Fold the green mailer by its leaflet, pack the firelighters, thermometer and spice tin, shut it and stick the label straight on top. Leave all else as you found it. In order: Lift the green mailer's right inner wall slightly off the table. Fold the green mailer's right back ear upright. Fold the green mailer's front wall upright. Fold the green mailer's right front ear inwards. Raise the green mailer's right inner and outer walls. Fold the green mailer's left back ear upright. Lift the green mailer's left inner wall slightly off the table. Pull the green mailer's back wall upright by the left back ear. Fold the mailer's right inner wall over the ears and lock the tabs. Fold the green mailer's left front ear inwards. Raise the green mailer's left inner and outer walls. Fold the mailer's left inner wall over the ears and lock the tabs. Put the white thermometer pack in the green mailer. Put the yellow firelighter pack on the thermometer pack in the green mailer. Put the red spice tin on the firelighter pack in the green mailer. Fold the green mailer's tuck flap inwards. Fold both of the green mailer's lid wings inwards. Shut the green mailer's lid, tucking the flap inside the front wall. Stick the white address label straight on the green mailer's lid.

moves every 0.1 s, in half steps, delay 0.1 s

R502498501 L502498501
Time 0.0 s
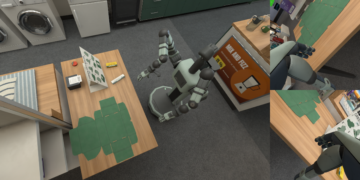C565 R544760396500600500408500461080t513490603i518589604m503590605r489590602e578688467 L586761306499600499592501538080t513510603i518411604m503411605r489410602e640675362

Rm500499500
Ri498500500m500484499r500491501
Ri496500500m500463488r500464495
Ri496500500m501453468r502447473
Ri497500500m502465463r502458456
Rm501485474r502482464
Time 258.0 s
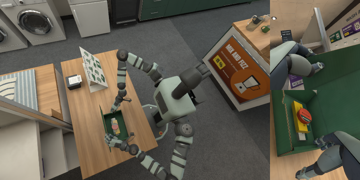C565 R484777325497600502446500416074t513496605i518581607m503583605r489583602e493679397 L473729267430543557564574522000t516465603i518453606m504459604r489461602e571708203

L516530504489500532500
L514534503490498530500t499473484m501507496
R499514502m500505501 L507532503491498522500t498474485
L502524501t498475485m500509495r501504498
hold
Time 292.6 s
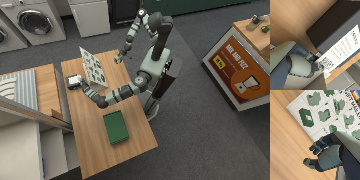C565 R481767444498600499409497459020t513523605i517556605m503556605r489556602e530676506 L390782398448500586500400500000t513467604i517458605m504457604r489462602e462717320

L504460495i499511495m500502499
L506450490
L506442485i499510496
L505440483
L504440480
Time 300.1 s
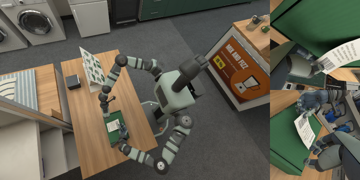C565 R467763307493600499524501403020t513523605i517556605m503556605r489556602e492678385 L491771289452516586442420482000t513467604i517459605m504457603r489462602e558707224

R514508471 L504498510
R519512458e496524468 L504500510
R519514452e497524464 L504498510
R522514451 L503498508
R521514452
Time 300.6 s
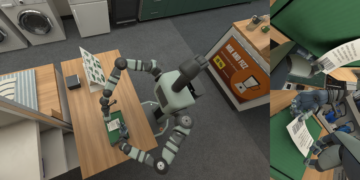C565 R470766299493600500524501403020t513523605i517556605m503556605r489556602e492682379 L491771291452516586442420482000t513467604i517459605m504457603r489462602e558708224

R517524462
R515530474497500501500
R509532488
R505526498
R503516503
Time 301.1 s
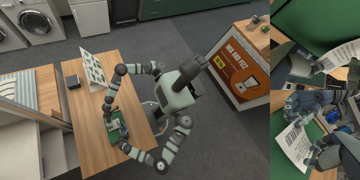C565 R474772290493600499524500403020t513523605i517556605m503556605r489556602e492687371 L491771291452516586442420482000t513467604i517459605m504457603r489462602e558708224

hold
hold
hold
R503508503
R501528503
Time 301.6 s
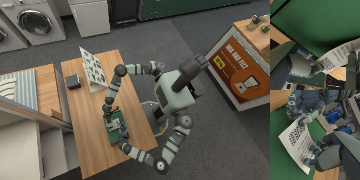C565 R474775290493600499524500403020t513523605i517556605m503556605r489556602e492688370 L491771291452516586442420482000t513467604i517459605m504457603r489462602e558708224

R501534503
R501518503
Rt500499500
Ri501503501
hold
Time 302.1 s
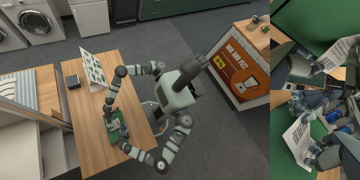C565 R474777290493600498524499403018t513524604i517553605m503556605r489556602e492690369 L492771291452516586442420482000t514467604i517459605m504457603r489462602e557708224

R501520507t500497501i501504501 Lt501494498i500505498m500502499
Ri500505501 L502500501t501500500i501500500m500501500
R503522508 Lt500501500i500499500m500499500r500499500
Ri500506502 L502500501
R502520505 L503498503t500501500i499499500m500498500r500498500
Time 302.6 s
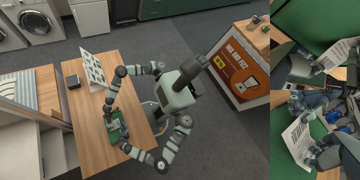C565 R474777290493600498524499403018t513524604i518554604m503556605r489556602e492691369 L492771291451516586442420482000t514469604i518458605m504457604r490462602e557708224

Rt500496501i500506502 Lt500501500i500499500m500498500r500498500
Ri500507502 L507498505t500505500i500494499m500495500r500494500
Ri500508502 L511498504t499508500i500486499m500490501r500491500
Ri500509502 L517498507t499511500i500483499m500488501r500482501
R501520507t499496501i500510502 L523498507t499507500m499489501r500487500
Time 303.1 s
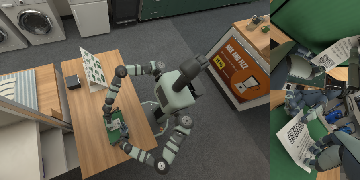C565 R474777290493600498525499403018t513524604i518553605m503556605r489556602e492690369 L493771292451516586442420482014t513475604i518448605m504449604r490454602e559708223

L526498506i500496501m499495501
R501518507i501511502 L535496505r500496499
R501520507t500495501 L538494491499500504500
Ri501512502 L532492468495500513500
L523490449493500519500i500501500
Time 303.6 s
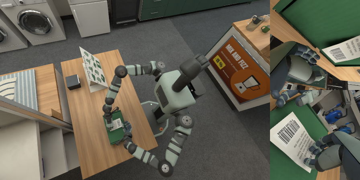C565 R474777290493600497525499403018t513524604i518554605m503556605r489556602e492691369 L501770292451516586443420483026t513480604i518441605m503441605r489442602e564707220

Rt499494501 L511490440491502522500
Ri500513502 L491494441491502522500
Rt499493501 L464500449491500522500
Ri501514502 L453502462492500520500
Ri501514502 L457502472493500517500
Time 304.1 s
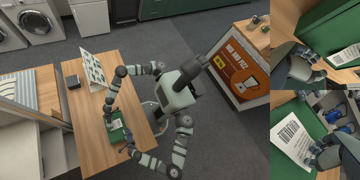C565 R474777290493600497524499403018t513524604i517554605m503556605r489556602e492691369 L501768278449513585460409490026t513480604i518441605m503441605r489441602e573704216

L474500483496500509500
Rt499493501i501515502 L490500494499500504500
L496500499
hold
Ri500515502 L499500502
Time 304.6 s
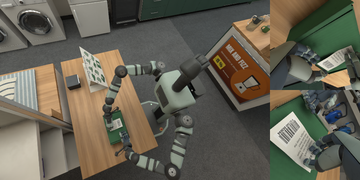C565 R474777290493600497524499403020t513522605i518555605m503556605r489556602e492691369 L495769274448512585467406493026t513480604i518441605m503441605r489441602e571704217

Ri500515502
Ri500516502
L497502501
Rt500496500
hold
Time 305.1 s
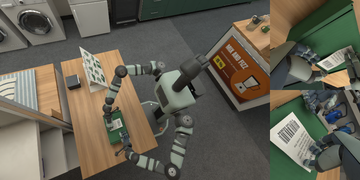C565 R474777290493600497524499403022t512521605i517555605m503556605r489556602e492691369 L495769274448512585467406493026t513480604i518441605m503441605r489441602e571704217

Ri501516501
Rt500498500
Rt500501500i501508501 L500502500
Rt501507499i500498500m500498499 L500512500
Rt501512497i500493499m500497499 L500524500
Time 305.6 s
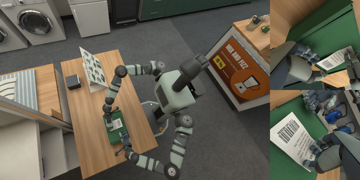C565 R474777290493600497524499403024t512520604i518557605m503556605r489556602e492691369 L494769274448512585467406493026t513480604i518441605m503441605r489441602e571704217

Rt501516497i500491499m500496499 L500520500
Rt501512497
Rt499493502i500504502m500503501
R501520513i500506502 Lm501496501
R501522513i500507502 Lm501495501
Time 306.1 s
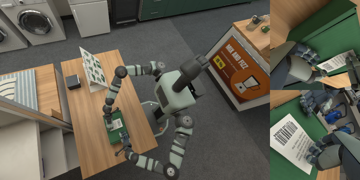C565 R474778289493600497524499403014t513527603i517552604m503555605r489556602e492691369 L495772274448512585467406493025t513480604i518441605m503444605r489441602e570705217

R507520514t500495501 L499508502
R517518516t500495501i501507502 L499512502m501495500
R527518517t501495501 L499512502
R536516519t501496501i501506502 L499512502m501493500
R539516520i502506501 Lm501492501
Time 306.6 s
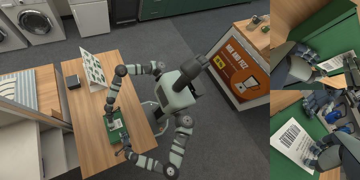C565 R478777291492600497524499403021t512522604i517556605m503556605r489556602e491689371 L494772274448512585466406493024t513480604i518441605m503445604r489441602e569705218

R542516519i502505501 Lm501491501
R542516519 Lm501490501
R540514518t501500500 Lm502489501
R540514518t501501500
R540514518i502502501 Lm502489501
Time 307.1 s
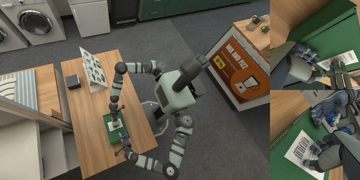C565 R486778294492600497524499403024t512521605i517558606m503556605r489556602e491687374 L494772274449513585466406493025t513480604i518441605m503444605r489441602e569705218

R538512517t501501500i502502501 Lm502489501
R535512516t501501500i502502501 Lm503488501
R527512513t500501500i501501501 L502512501
R519514512 L502510501m503488501
R508514507
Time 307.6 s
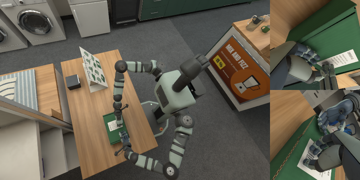C565 R493778297492600497524499403021t513522605i517557606m503556605r489556602e491685376 L494772274449513585466406493026t513480604i518441605m503442605r489441602e569705218

R497514503i502502500
R483514500
R470514494i501502500
R456514491
R449514488t497500500
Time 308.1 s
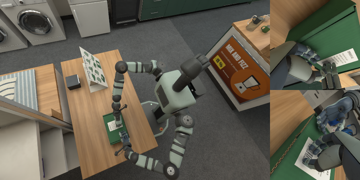C565 R490778295493600498525499403021t515523605i520556605m503556605r489556602e491686375 L494771274448512585467406493026t513480604i518441605m504440605r489441602e569705218

R447514487i499501501
R446514489 Lm501491500
R448514490t496500500i498501501
R450514491 Lm500492501
R459516494
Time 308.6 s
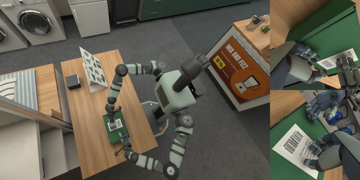C565 R479777291494600497525499403021t512523605i519556606m503556605r489556602e492689370 L494771274448512585467406493026t513480604i518441605m504441605r489441602e569705218

R468516498i498501500
R478516502t501500500
Ri498500500 Lm500493500
Ri497500500 L502514501
hold
R491514507t500498500i497501500m500502500r500502500 Lt500502500i500498500m501491499r500498500
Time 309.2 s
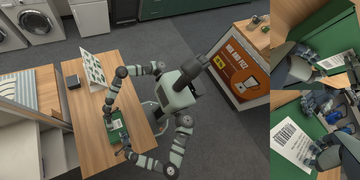C565 R475777289494600497525499403021t512523605i518557605m503556605r489556602e492691368 L494771274448512585467406493026t513480604i518441605m503441606r489441602e569705218

R493502508502502501500t500494500i498505500m500505500r500505500 L504504500t500505500i500495500m501487499r500495500
R494490509500500500500t500489499i498510500m500508500r500508500 L504494500t500508500i500491500m501481499r500492500
R501472507t500487500i499513500m500510500r500510500 L507480499t500510500i500490500m501477498r500490500
R512452507t500489500i501512500m500511500r500511500 L514466497499500502500t500511500i500489500m501476497r500489500
R516444519t500490500i502509500m500511500r500511500 L523456490t500512500i500489500m501479496r500489500
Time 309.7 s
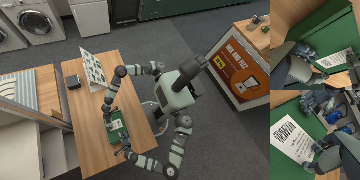C565 R473776290494600498525499403039t513513604i515567605m503564605r489564602e492688369 L493770274448512585466406493044t513487604i518433606m504428605r489433602e570704217

R514444534t500490500i502508500m500511500r500511500 L529454481t500512500i500489500m500495501r500489500
R511452548t500489500i501509500m500511500r500511500 L530462473t500512500i500491500m499501503r500489500
R506456554t500489500i501509500m500511500r500511499 L532470468t500511499i500490499m499501503r500490500
R507460559t500489499i500508500m500511500r500509500 L535474460t500508498i500492498m499498501
R507460559i500507499r500507500e507474557 L538476459t500504499i500495499r500495500
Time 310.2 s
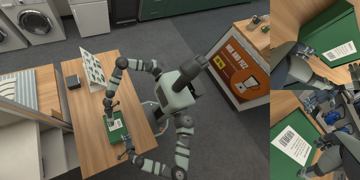C565 R476761300493600497525499403076t512495605i518584605m503584606r489584602e494674383 L502759267448512585467406493080t512507604i518414605m503412605r489414602e583698213

R509460559501500498500r500505500 L533480466m500499500
R507460557 L524486477
R507468548 L511492489
R505476536
R503488520
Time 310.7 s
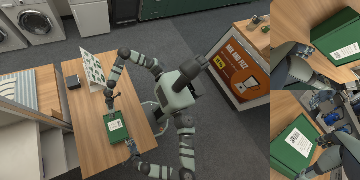C565 R478752313494600498525499403080t512490603i518589604m503589606r489590602e496669394 L508755260448512585467406493080t512510603i518411604m503410605r489410602e588697212

hold
hold
hold
hold
hold
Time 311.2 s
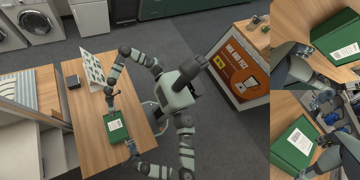C565 R478751315494600498525500403080t512490603i518589604m503589606r489590602e497668396 L507755259448512585467406493080t512510603i518411604m503410605r489410602e588697212

L503498503
hold
L503498503
hold
hold
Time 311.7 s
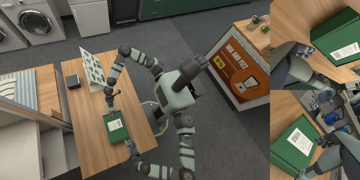C565 R478751315494600498525500403080t512490603i518589604m503589606r489590602e497668396 L508755260448512585467406493080t512510603i518411604m503410605r489410602e589697212

hold
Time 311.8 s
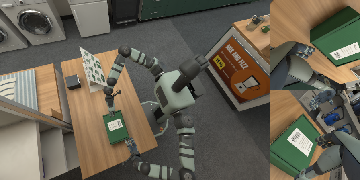C565 R478751315494600498525500403080t512490603i518589604m503589606r489590602e497668396 L508755260448512585467406493080t512510603i518411604m503410605r489410602e589697212

hold
R501498503
done
